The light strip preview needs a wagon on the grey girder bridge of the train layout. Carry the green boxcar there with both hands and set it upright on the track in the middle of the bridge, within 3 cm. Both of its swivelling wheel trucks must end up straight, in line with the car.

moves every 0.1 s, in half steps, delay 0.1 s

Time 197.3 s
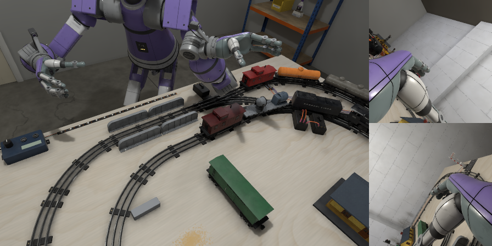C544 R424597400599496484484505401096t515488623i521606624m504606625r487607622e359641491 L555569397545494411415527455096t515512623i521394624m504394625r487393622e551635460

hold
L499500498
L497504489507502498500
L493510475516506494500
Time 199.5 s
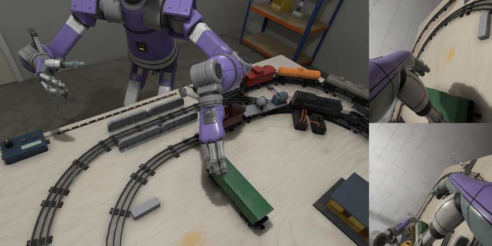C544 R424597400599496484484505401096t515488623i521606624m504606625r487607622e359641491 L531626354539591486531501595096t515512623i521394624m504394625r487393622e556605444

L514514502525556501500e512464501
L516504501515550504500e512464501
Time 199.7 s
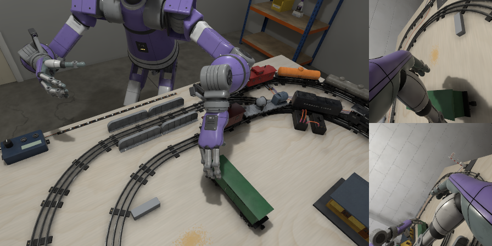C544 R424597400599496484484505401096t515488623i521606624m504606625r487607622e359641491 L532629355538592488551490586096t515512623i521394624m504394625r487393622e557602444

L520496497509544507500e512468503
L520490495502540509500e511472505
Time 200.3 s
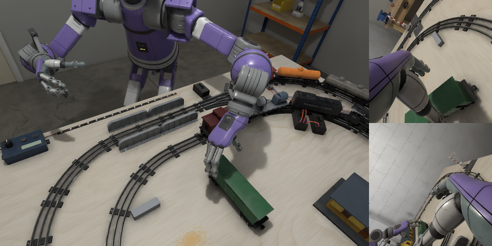C544 R424597400599496484484505401096t515488623i521606624m504606625r487607622e359641491 L537626353525595479581492559096t515512623i521394624m504394625r487393622e560594445

L516486494492512506500e507488506
L512488495493508504500e505490504
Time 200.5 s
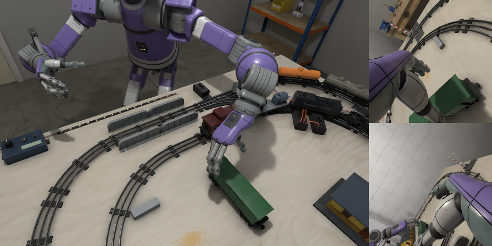C544 R424597400599496484484505401096t515488623i521606624m504606625r487607622e359641491 L539624352520594474585497553096t515512623i521394624m504394625r487393622e561592446

L507494496495506503500e502494501
hold
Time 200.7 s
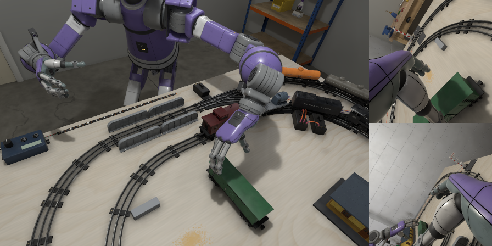C544 R424597400599496484484505401096t515488623i521606624m504606625r487607622e359641491 L540623351518594471587499550096t515512623i521394624m504394625r487393622e561591446

hold
L500500500
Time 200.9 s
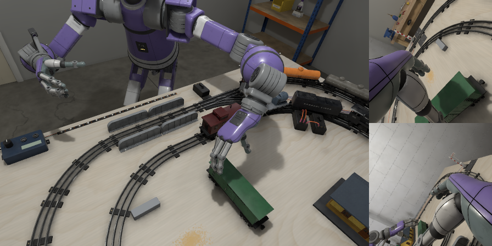C544 R424597400599496484484505401096t515488623i521606624m504606625r487607622e359641491 L540623351517594470587500549096t515512623i521394624m504394625r487393622e561591446

hold
Lm500501500r500501500
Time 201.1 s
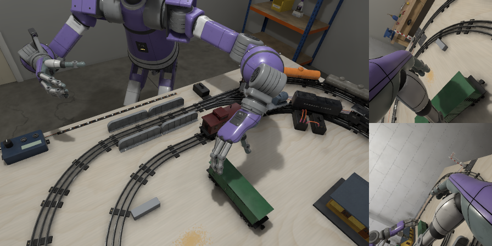C544 R424597400599496484484505401096t515488623i521606624m504606625r487607622e359641491 L540623351517594470587500550096t515512623i521394624m504394625r487393622e561591446

R507502496499500502500t500506501i500494501m500494500r500494500 L500504500t500494501i500506501m500506500r500506500
R518504489501500504500t500510501i500490501m500489500r500489500 L500510500t500489501i500511501m500512500r500512500
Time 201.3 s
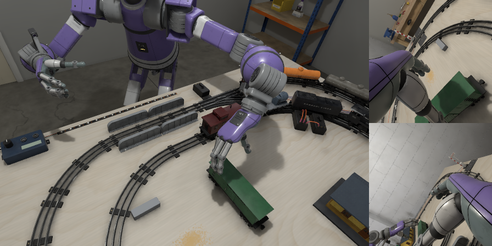C544 R424597400599496484484505401096t515488623i521606624m504606625r487607622e359641491 L540623351517594470587500550096t515512623i521394624m504394625r487394622e561591446

R528506481500502506500t500509502i500494501m500495500r500494500 L501516498t500489501i500512501m500512500r500512500
R536506475500502506500t500503500r500499500 L503520497500498500500t500491500i500508500m500506500r500506500
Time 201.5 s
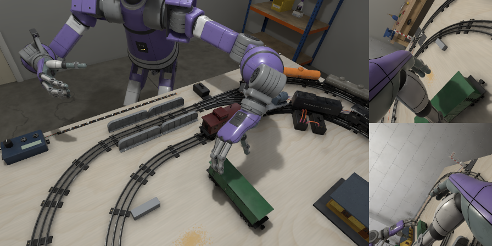C544 R427598399599498484484505401088t515495624i521598625m504599625r488599622e361640488 L540624351517594470587500550087t515504624i521403625m504402625r488402622e561592446

R546510470500502508500t500502500i500498500m500497500r500498500 L503524497t500492501r500505500
R551512467501502513500t500509501i500494501 L503528497t500498500m500503500r500502500
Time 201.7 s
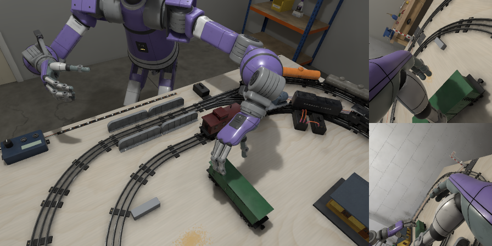C544 R431599396599501483483504402087t515497625i521598626m504600625r487599622e364641484 L541626351517594470586500550077t515499624i521408626m504406625r488406622e561593446

R554514466501504513500t500501500i500499500m500498500r500498500 L501532496t500495500i500502500m500502500r500504500
R554514466501504513500t500505500i500498500m500499500r500499500 L501532496t500486500i500508501m500505500
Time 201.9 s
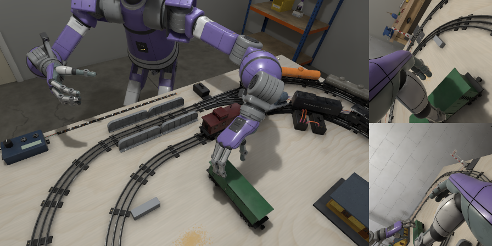C544 R437601392598505482482504402079t515501625i521594626m504596625r488596622e367640480 L541630350517594470586500550074t515497625i521409625m504407625r488408622e561594446

R556516466501504513500t500496499i500501499 L503532497t500501500i500501500m500501500
R556516466500504515500 L503532497t500492500i500506500m500504500
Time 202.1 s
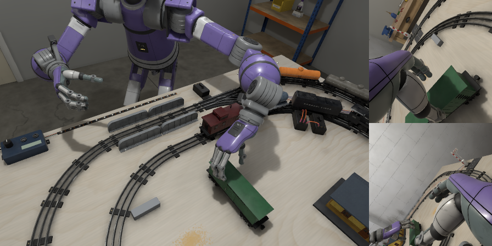C544 R443602388598510481481503402078t515502625i521594626m504596625r488596622e372640475 L541633350517594470586500550063t515489625i521413626m504409625r488410622e561595446

R556518464500504515500 L501532496t500507499i500497499m500501500
R554518464499504516500i500501500 L501528496
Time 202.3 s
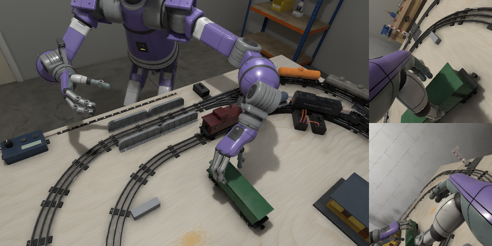C544 R449604385597515480479502402081t515499624i521595625m504596625r488596622e376639471 L542637349517594470586500550063t515490625i521414626m504411625r488410622e560597446

R556520466501504517500 L503524497500498500500
R556522466501504517500 L503518497t500499500i500501500m500501500
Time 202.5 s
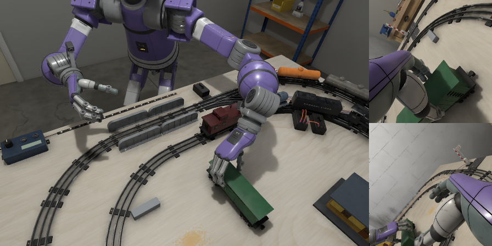C544 R453606382596519479479501402082t515499624i521595625m504596625r488596622e378639469 L541639349517594470586500550066t515493624i521412625m504411625r488410622e560597446

R553524467501504519500 L502514499t500494500i500506500m500505500r500505500
R551524467501506519500e525472464 L500512500
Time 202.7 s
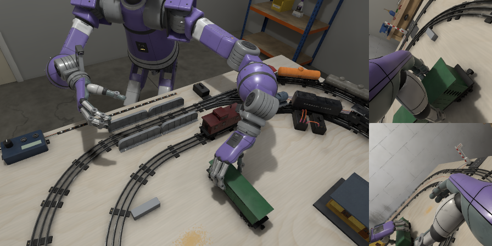C544 R461609377594527478477500403082t515498624i521595625m504596625r488596622e385637463 L542641349517594471586500551068t515494624i521412625m504411625r488410622e560598446

R551528469500506521500e513460462 Lt500495500i500506500m500505500r500505500
R549532468500506523500e519462464 L500502500t500495500i500505500m500505500r500505500
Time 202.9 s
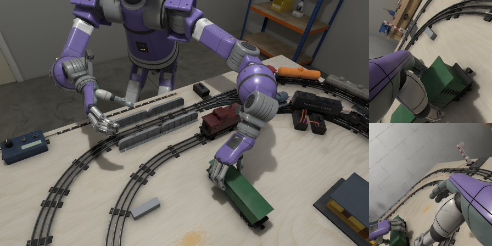C544 R466612373591534476475498403082t515498624i521595625m504596625r488596622e387632459 L542643349517594471586500551059t515490624i521416625m504415625r488414622e560599446

R545532473500504523500e523466469 Li500505500m500505500r500505500
R540534478500504521500e526472474 Lt500496500i500505500m500505500r500505500
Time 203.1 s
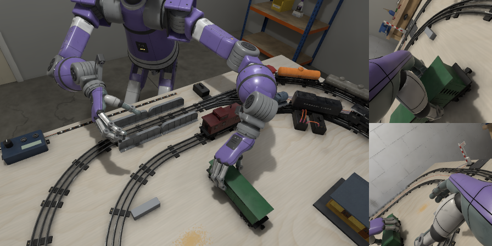C544 R471616370588541475474496404082t515498624i521595625m504596625r488596622e389629456 L542643349518594471586500551054t515487624i521419625m504418625r488417622e560599446

R530530482501506519500 Lt500496500i500500501m500505500r500505500
R520526487501506517500e519484485 Lt500501500i500499500m500505500r500505500
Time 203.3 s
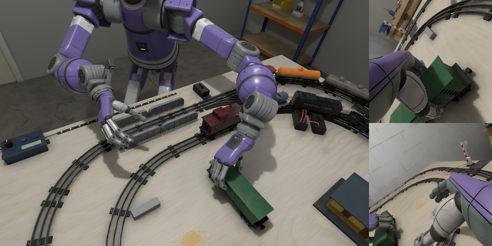C544 R475620368584548473473494404082t515498624i521595625m504596625r488596622e392627454 L542643349518594470586500551050t515486624i521421625m504421625r488420622e560599446

R514520494500502515500e508482488 L500500500t500496500i500503500m500501500r500506500
R507514496499502510500e501482490 Lt501485498i500509499m500503499r500503500
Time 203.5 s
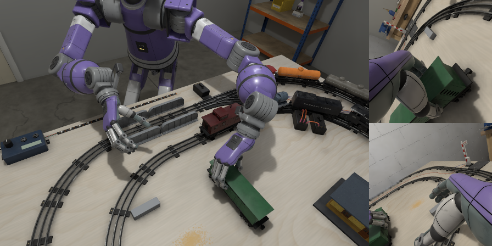C544 R477622367581552472472493404082t515498624i521595625m504596625r488596622e393626453 L542643349517594470586500551050t515486624i521420626m504422626r488422622e560599446

R505508497501502504500 Lt502474495i500514498m500505498r500503500
R501504498 Lt502473494i500514497m500507498r500503499
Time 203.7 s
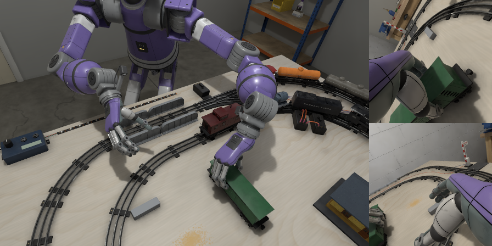C544 R478624366578555471471491405082t515498624i521595625m504596625r488596622e393624452 L542643349518594470586500551048t515485624i521422625m504422625r488423622e560598446

Lt502473494i500515497m500509498r500504499
hold
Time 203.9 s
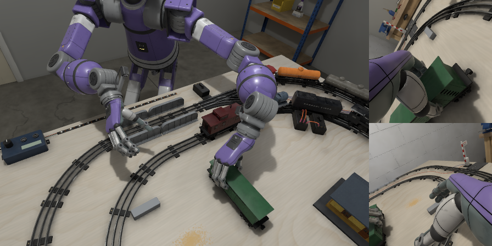C544 R478624366578555471471492405082t515498624i521595625m504596625r488596622e394624452 L542643349518594471586500551047t515484624i521422625m504422625r488423622e560599446

hold
L492500500500496500500
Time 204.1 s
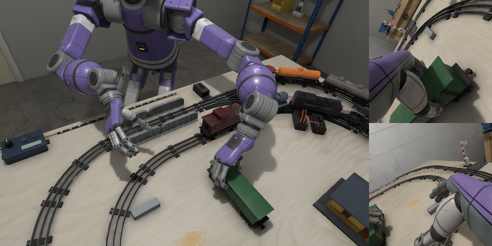C544 R478624366578555471471492405082t515498624i521595625m504596625r488596622e393624452 L542643349518594471586500551046t516484624i521423625m504423625r488423622e560598446

L480500503500490500500
L467500507500482500500
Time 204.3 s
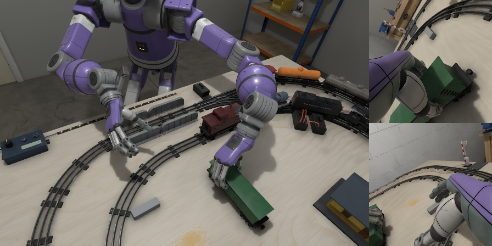C544 R478624366578555471471492405082t515498624i521595625m504596625r488596622e393624452 L541643349518594471585500553046t516484624i521423625m504423625r487423622e560598446

L456500508500476500500
L447500510500474500500
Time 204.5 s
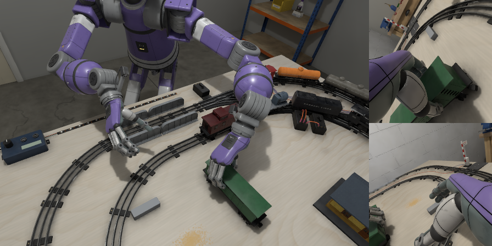C544 R478624366578555471471492405082t515498624i521595625m504596625r488596622e393624452 L538643349520594472582500557046t516484624i521423625m504423625r487423622e561598447

L445500511499472502500
L443500511499470502500e497494495
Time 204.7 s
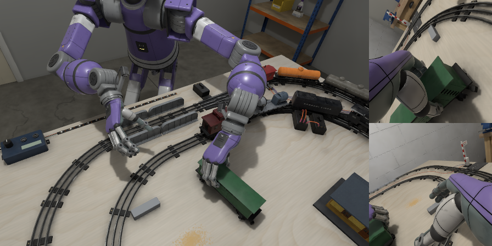C544 R478624366578555471471492405082t515498624i521595625m504596625r488596622e393624452 L531643351524594475574499567046t516484624i521423625m504423625r487423622e561598448

L441500508499468502500e489496487
L441500508500468500500e484498483
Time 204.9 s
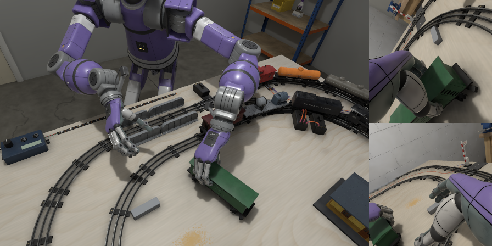C544 R478624366578555471471492405082t515498624i521595625m504596625r488596622e393624452 L526643352526594478566499575046t516484624i521423625m504423625r487423622e560597446

L440500508500468500500
L448500508499470502500
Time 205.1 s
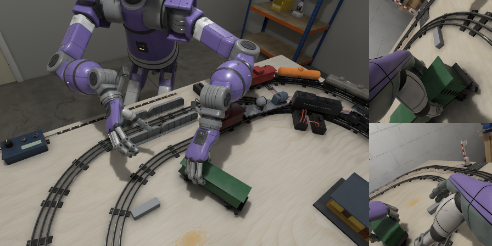C544 R478624366578555471471492405082t515498624i521595625m504596625r488596622e393624452 L519643353529594481556499583046t516484624i521423625m504423625r487423622e558598444

L455500506499474502500
L465500505499480502500
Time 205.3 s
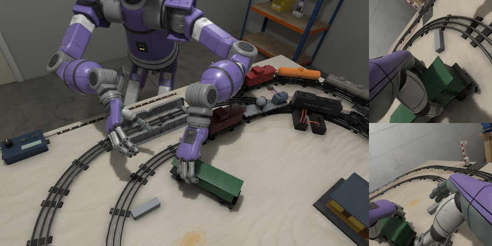C544 R477624366578555471471492405082t515498624i521595625m504596625r488596622e393624452 L514643354530594484547500588046t516484624i521423625m504423625r487423622e555598442

L474500503500484500500t500474495i499514498m500507499
L485500502t500488498i500507499m500504499r500502500
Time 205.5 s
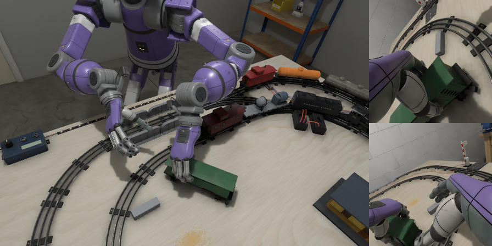C544 R477624366578555471471492405082t515498624i521595625m504596625r488596622e393624452 L511643354531594486541500591046t516484624i521423625m504423625r487423622e554599440

Lt501500500i501500500m500500499r500499500
Lt500501500i500499500m500499500
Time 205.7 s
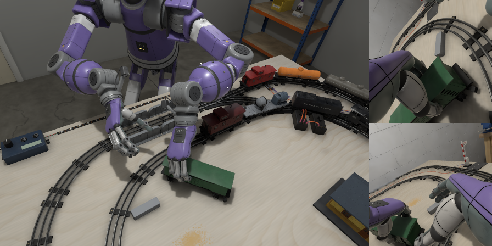C544 R477624366578555471471492405082t515498624i521595625m504596625r488596622e393624452 L509643355532594487539500592047t515485624i521422625m504423625r487423622e553599440

Lt500501500i500498500m500498500r500498500
Lt500501500i500498500m500498500r500497500
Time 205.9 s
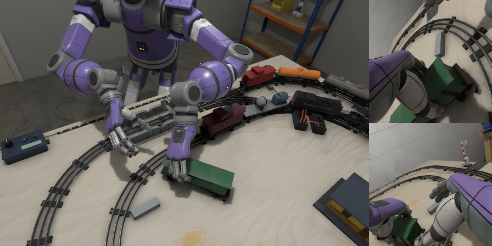C544 R478624366578555471471492405082t515498624i521595625m504596625r488596622e393624452 L509643355532594487539500592050t516487624i521421625m504422625r487422622e553599440

L500500500t500503500i500497500m500497500r500496500
Lt500506500i500495500m500495500r500494500
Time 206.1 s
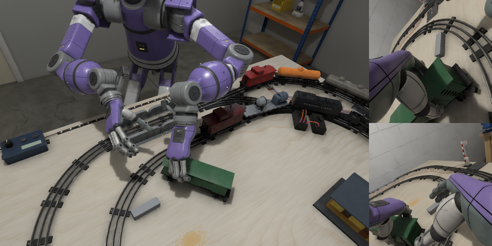C544 R477624366578555471471492405082t515498624i521595625m504596625r488596622e393624452 L509643355531594487539500592052t516487624i521420625m504420625r487421622e553599440

Lt500504500i500496500
L500500500500498500500
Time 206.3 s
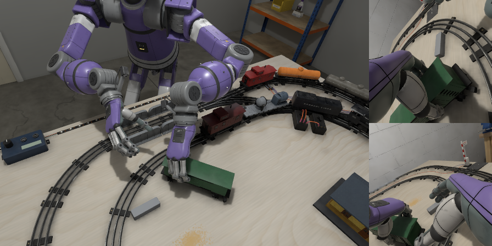C544 R477624366578555471471492405082t515498624i521595625m504596625r488596622e393624452 L509643355531594487539500592056t516489624i521418625m504419625r487418622e553599440

Lt500499500
R504502499 L502500499500500506500t500504500i500495500m500495500r500495500
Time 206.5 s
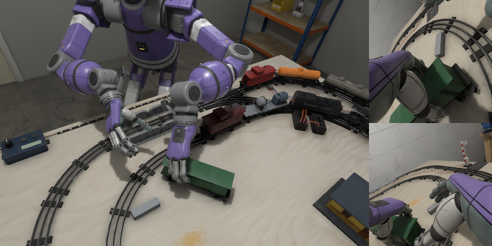C544 R477624366578555471471492405082t515498624i521595625m504596625r488596622e393624452 L509643355532594487538500592060t516491624i521416625m504416625r487415622e553599440

R512508495 L509500496504502516500
R523514492 L521500493508502523500
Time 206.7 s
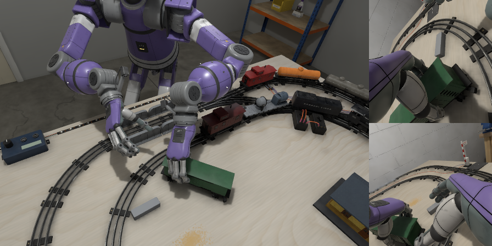C544 R478625366578555471471492405082t515498624i521595625m504596625r488596622e395624451 L509643354529595487538501592064t516493624i521413625m504414625r487413622e554599440

R530518490499500502500 L526500491510502532500m500498500r500498500
R532520489 L527500491510502536500
